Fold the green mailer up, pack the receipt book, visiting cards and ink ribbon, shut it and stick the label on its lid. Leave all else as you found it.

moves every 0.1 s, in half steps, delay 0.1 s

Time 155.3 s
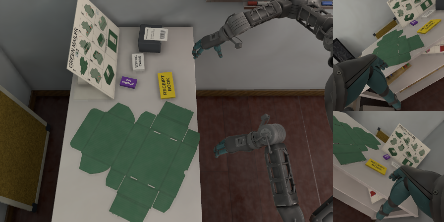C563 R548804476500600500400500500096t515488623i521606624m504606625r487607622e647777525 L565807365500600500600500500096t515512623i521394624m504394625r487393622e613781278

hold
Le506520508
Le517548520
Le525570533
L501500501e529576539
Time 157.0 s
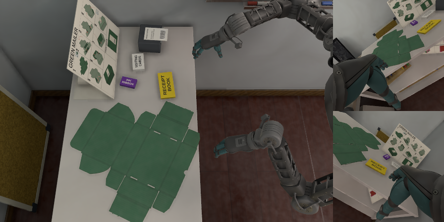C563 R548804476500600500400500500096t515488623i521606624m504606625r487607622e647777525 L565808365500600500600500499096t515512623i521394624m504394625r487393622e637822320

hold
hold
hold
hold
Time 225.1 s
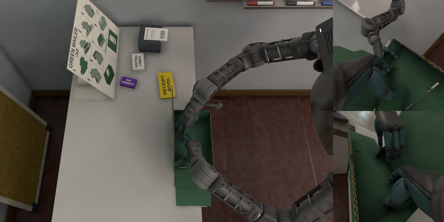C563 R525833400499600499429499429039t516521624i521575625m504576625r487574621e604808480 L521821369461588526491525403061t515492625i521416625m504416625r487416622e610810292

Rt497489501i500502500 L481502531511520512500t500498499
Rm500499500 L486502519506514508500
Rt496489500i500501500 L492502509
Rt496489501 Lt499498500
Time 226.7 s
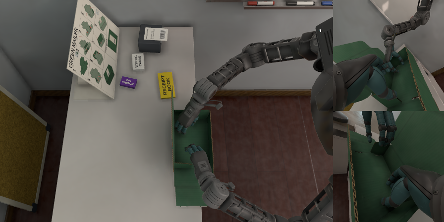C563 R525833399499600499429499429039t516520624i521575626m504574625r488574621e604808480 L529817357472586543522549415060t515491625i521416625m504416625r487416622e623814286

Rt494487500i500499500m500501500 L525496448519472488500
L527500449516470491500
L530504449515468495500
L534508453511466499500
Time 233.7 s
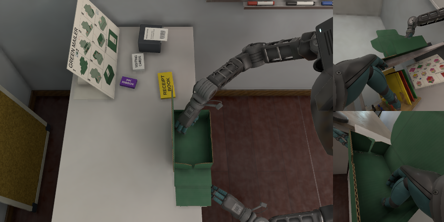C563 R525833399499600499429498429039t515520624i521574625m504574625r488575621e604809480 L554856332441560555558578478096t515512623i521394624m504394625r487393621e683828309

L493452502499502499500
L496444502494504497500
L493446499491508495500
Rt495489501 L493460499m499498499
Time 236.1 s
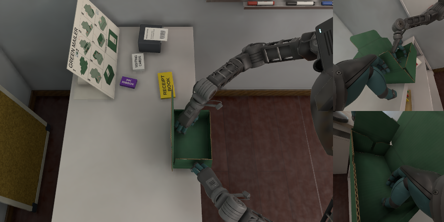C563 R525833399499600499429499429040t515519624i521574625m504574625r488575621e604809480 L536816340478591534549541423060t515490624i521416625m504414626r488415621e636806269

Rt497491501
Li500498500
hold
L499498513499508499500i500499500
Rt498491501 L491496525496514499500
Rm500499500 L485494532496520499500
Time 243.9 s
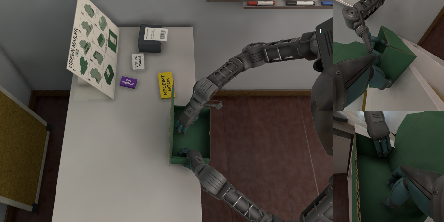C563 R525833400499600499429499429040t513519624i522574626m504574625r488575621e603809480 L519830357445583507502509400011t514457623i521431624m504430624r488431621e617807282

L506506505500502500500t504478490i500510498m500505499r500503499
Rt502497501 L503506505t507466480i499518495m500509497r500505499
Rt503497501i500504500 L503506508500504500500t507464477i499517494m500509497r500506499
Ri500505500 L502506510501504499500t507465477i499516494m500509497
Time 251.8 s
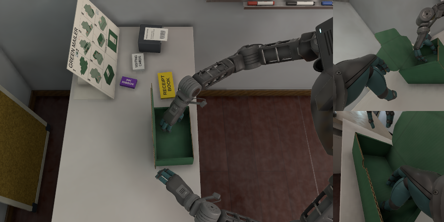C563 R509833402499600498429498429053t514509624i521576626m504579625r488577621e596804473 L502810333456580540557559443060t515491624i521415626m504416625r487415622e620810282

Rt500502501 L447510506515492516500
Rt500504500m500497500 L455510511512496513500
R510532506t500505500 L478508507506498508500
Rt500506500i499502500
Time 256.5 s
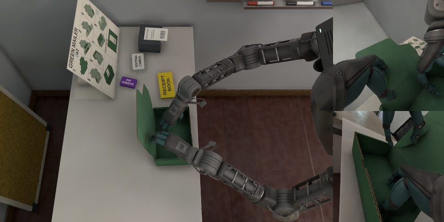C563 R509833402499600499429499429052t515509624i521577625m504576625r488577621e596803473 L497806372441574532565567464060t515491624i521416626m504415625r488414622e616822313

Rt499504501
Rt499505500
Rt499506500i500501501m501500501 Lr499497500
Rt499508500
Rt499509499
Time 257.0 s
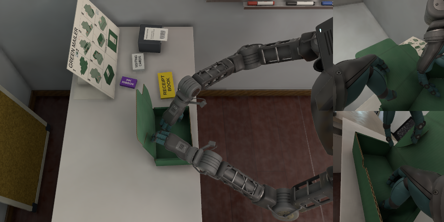C563 R509833402500600499429499429052t515511625i521578626m504577625r488577621e596803473 L497805372441574532565567464060t515491624i521416626m504415625r487414622e616822313

R510528504t499510499i500499500 L522498496t500495500i500504500m500505500r500504500
R510520504t499511499m500499500 L555492487498502496500r500505500
R510510504t499511499 L578488479497506495500t500499500i501500500m500501500r500505500
R509502502i500498500m500498500 L581492473497510495500t501489499i500506499m500503499
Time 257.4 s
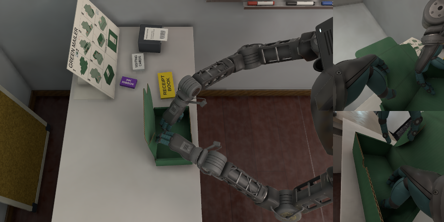C563 R509833402499600499429499429047t514516625i521579626m504578626r488577621e596803473 L503804371442575532565566463053t515487624i521419626m504420625r487418622e619824312

R507494501t500505499i500497500 L567498464498516496500t502478497i500512499m500506499
R504484501t501497500i500497500 L550508450500524497500t502471494i499517498m500509499e532482413
R500478500t501495501 L536516438499530499500t499508501i500496500m500499500e527466401
R499476499i500500499m500501500 L529520432500532500500e526458402
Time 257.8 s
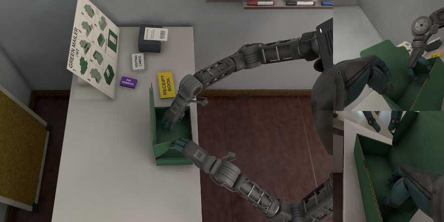C563 R510831403500600500429500429039t515521624i521576626m504576626r488577621e596803474 L516805364448576538561564454020t516464621i520432624m504426624r487420622e626823299

R499478499 L523518438501530499500m500495501e520460421
R500480500t500499500i500501500 L520516451501528499500
R501478501 L512514462501526499500
R499478501 L504514471500526500500
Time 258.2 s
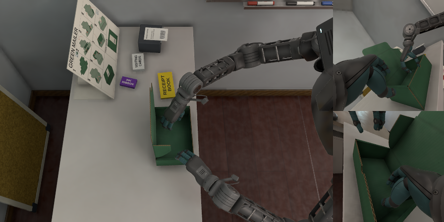C563 R510827403500600500429500429044t515518625i521576625m504577626r488577621e595801474 L521808352457577548551564443049t515485624i521421625m504421625r487420622e631816283

R499478501 L497514476500530500500
R500480500 L489514479499534501500
R500478500 L482512484500536503500
R500478500 L480514490500538503500
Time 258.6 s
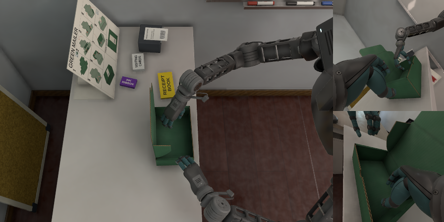C563 R510822403500600500429500429044t515517625i521577626m504577626r488577621e594800474 L520811347467577555537564433050t515485624i521421625m504421625r487420622e627814282

R500478500 L478514491499538501500
R500478500 L478512494499536501500
R499478499 L478512494499532501500
R500478500 L480512495499530501500
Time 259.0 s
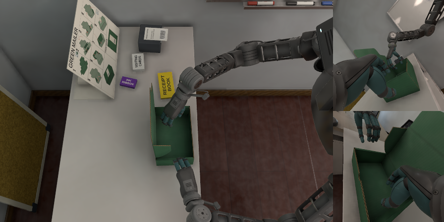C563 R510818403500600500429500429044t515517625i521577626m504577626r488577621e593798474 L516813346481576562518565426050t515485624i521421625m504421625r487420622e615810287

R500484500 L484510497499524501500
L491504498
L499502499499504499500
hold
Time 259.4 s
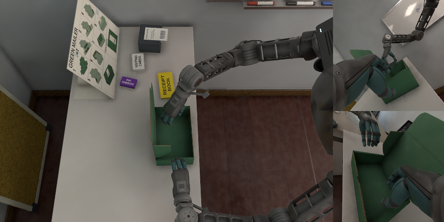C563 R510815403500600500429500429044t515517625i521577626m504577626r488577621e592797474 L514814346489576564507565424050t515485624i521421625m504421625r487420622e605805292

hold
hold
hold
R497498500 L497500500
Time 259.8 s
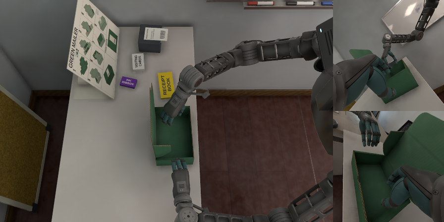C563 R510815403500600500429500429044t515517625i521577626m504577626r488577621e592797474 L514814345490577564507564424050t515485624i521421625m504421625r487420622e605805292

R496498499 L497498500
hold
hold
hold
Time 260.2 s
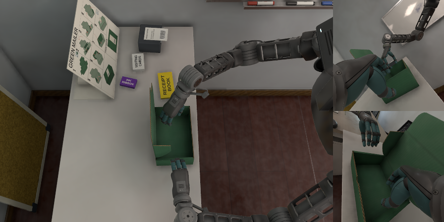C563 R509815402500600500429500429044t515517625i521577626m504577626r488577621e591797473 L514814345489577563507564424050t515485624i521421625m504421625r487420622e605805292

R517480517500502500500t500497500i500503500m500503500r500503500
R529460539500506500500t500485500i500515500m500515500r500515500
R521462578500516500500t500474499i500525500m500525500r500523501
R506482604500526500500t500477499i500519500m500522499r500520500
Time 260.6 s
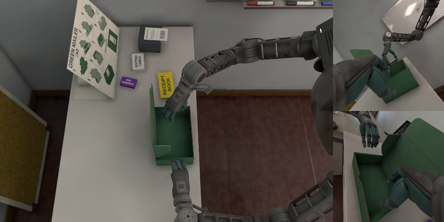C563 R513810407500600500427500431063t515509625i521586626m504586626r488586622e592797477 L514814345489577563507564424050t515485624i521421625m504421625r487420622e605805292

R492496617500530500500i500510499r500512499
R489500614500530500500i500503499r500506499
R488500613500530500500m500501500r500503500 L499500499
R488500613501530499500
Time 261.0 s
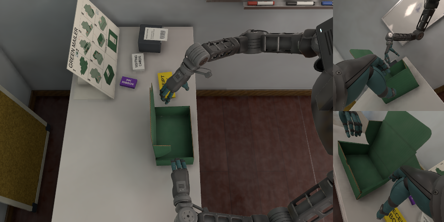C563 R512809430500600500415500447096t515490624i521601626m504603625r488604621e599797489 L514814345489577564507564424050t515485624i521421625m504421625r487420622e605805292

R485500610501530499500
R480502600500532500500
R473504572500534500500
R464508543500534500500
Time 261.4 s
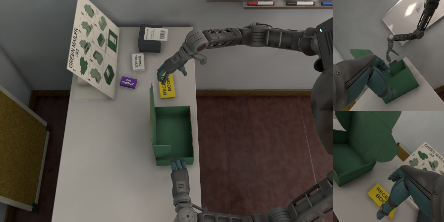C563 R508809451500600499406500467096t515490624i521600626m504604625r487604622e604796497 L514814346489576564507564424050t515485624i521421625m504421625r487420622e605805292

R461522516501530501500
R465544503501524501500
R477574498500514500500
R492590500500506500500
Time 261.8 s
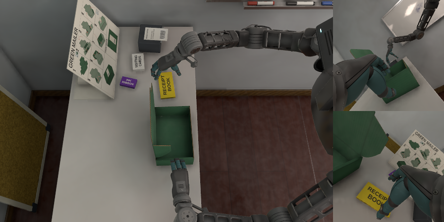C563 R501815455500600500401500486096t515490624i521600626m504604625r487604622e603796495 L514814345489577563507564424050t515485624i521421625m504421625r487420622e605805292

R500568500
hold
hold
L499500501
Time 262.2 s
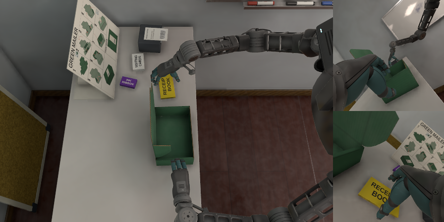C563 R501826455500600500401500487096t515490624i521600626m504604625r487604622e605800494 L514814345490577563507564424050t515485624i521421625m504421625r487420622e605805292

hold
hold
hold
hold
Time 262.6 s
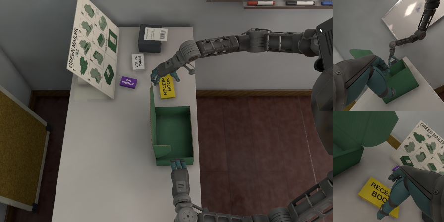C563 R500825455500600500401500487096t515490624i521600626m504604625r487604622e605800494 L514814346490577563507564424050t515485624i521421625m504421625r487420622e605805292

hold
R503516500t500501500m500499500r500499500e503500505
R503534500
R503548500
R501544499500502500500
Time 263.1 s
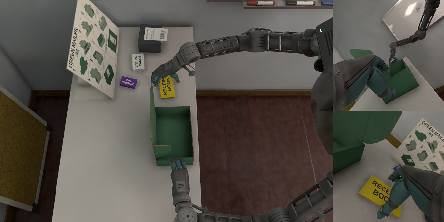C563 R501829455500600500401500487095t515491624i521600626m504603625r488603622e606801494 L514814346490577564507564424050t515485624i521421625m504421625r487420622e605805292

R501528499
R499510499
hold
hold
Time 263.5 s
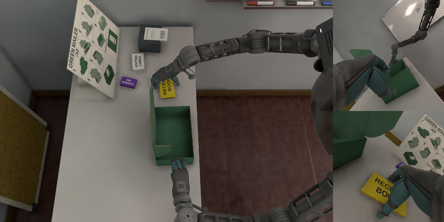C563 R501834455500600500401500488095t515491624i521600626m504602625r488603622e607802494 L514814346489577564507564424050t515485624i521421625m504421625r487420622e605805292

Rm500502500
Rt500507500i500500499m500494500r500495500
R501498499i500500499
Rt500507500i500500499r500495500
Rt500507501i500502499m500494501r500495500
Rt500507500i500503498m500494500r500495500
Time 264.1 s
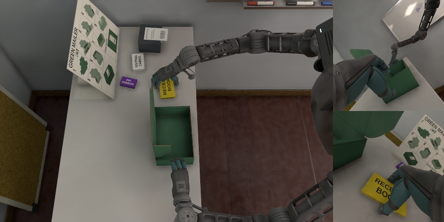C563 R501834455500600500401500488082t515499624i521596627m504596625r488598622e607802494 L514814346489577563507564424050t515485624i521421625m504421625r487420622e605805292

R500498500t500506500i500507498m500495500r500495500
Rt500505500i500509498m500495500r500495500
Rt500505500m500495500r500495500
Rt500505500m500495500r500495500
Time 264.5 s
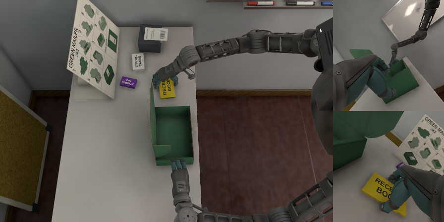C563 R501834455500600500401500488074t515506624i521601626m504589625r488591622e607802494 L514814346490577564507564424050t515485624i521421625m504421625r487420622e605805292

Rt500503500i500499500m500499500r500501500
Rt500508500i500495502m500498500
Rt500514500i500492503m500496500
Rt500514500i500493502
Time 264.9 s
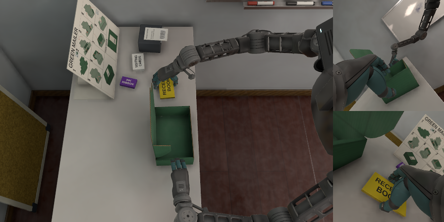C563 R501834455500600500401500488071t515508624i521600626m504590625r488591622e607802494 L514814346489577564507564424050t515485624i521421625m504421625r487420622e605805292

Ri500494501m500492499r500499500
Rt499511499m500490499r500497500
R500494500
R500456500t499512499i500501500r500497500
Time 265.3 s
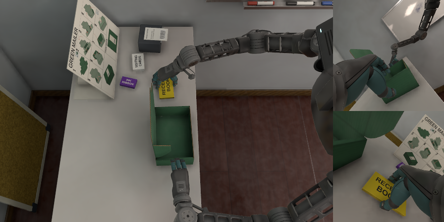C563 R501834455500600500401500488066t516510625i521593628m503590625r488590622e607802494 L514814346489577564507564424050t515485624i521421625m504421625r487420622e605805292

R500414500
R500386500
R507390498
R528420496500502500500
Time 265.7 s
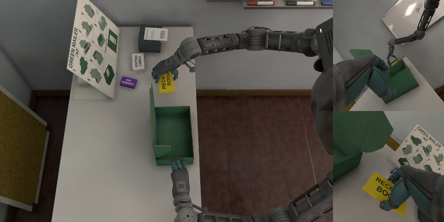C563 R501817455500600500401500488067t516510625i521594628m503590625r487590622e604798494 L514814346489577564507564424050t515485624i521421625m504421625r487420622e605805292

R545456486500504500500
R541486454501506499500
R526494416
R509498390500504500500
